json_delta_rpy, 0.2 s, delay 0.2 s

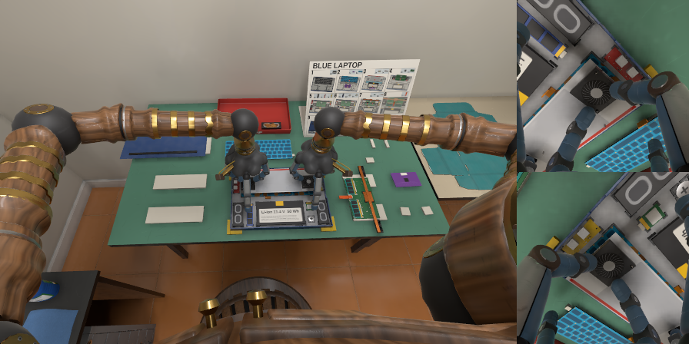R 510 -274 62, 0 1 -100, 14 99 1, 34, tips 0 -24 176, 116 0 176, 0 29 178, -116 0 176. L 543 -52 62, 0 0 -100, 14 99 0, 34, tips 0 25 176, 117 0 176, 0 -28 178, -117 0 176. Base. Head -10 58. Camera 105 -14 816, 52 -9 -85, -17 -98 0

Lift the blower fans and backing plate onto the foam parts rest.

{"right": {"position": {"x": 5.1, "y": 30.3, "z": -0.1}, "grip": 0.10}, "left": {"position": {"x": 6.0, "y": 29.4, "z": 0.2}, "grip": 0.10}}
